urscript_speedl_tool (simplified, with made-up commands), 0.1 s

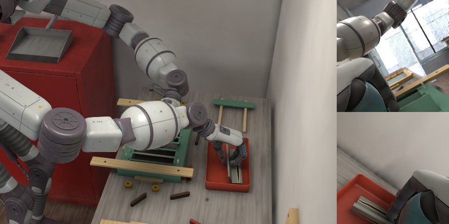R 216 1127 1134, 14 99 -2, 98 -14 -10, 8, tips 22 34 154, 29 62 151, 6 63 151. L -58 1104 1203, -22 80 -55, 16 59 79, 30, tips 19 -2 154, 29 -52 143, 7 -52 138. Base. Camera 1167, 0 63 78, 100 1 0

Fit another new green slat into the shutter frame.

right: speedl(in_tool([0.000, 0.000, 0.000, 0.00, 0.00, 0.00]), a=5)
right: rq_move(237)
right: set_thumb([0.000, 0.000, 0.000])
right: set_index([0.000, 0.000, 0.000])
right: set_middle([0.000, 0.000, 0.000])
left: speedl(in_tool([0.000, 0.000, 0.000, 0.00, 0.00, 0.00]), a=5)
left: rq_move(191)
left: set_thumb([0.000, -0.021, 0.005])
left: set_index([0.000, 0.000, 0.000])
left: set_middle([0.000, 0.000, 0.000])
set_base([0.000, 0.000, 0.00])
